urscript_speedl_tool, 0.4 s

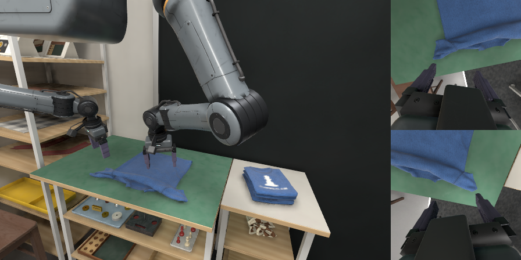R -110 391 688, 7 98 20, 99 -9 11, 92. L -393 392 779, 6 98 19, 74 8 -66, 92. Base. Camera 571, 2 33 94, 100 -7 0

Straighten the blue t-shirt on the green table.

speedl(in_tool([0.041, -0.080, 0.120, 0.06, -0.21, 0.35]), a=5) # right
rq_move(106) # right
speedl(in_tool([0.037, 0.044, 0.121, -0.05, -0.20, -0.35]), a=5) # left
rq_move(105) # left
set_base([0.000, 0.000, 0.000])
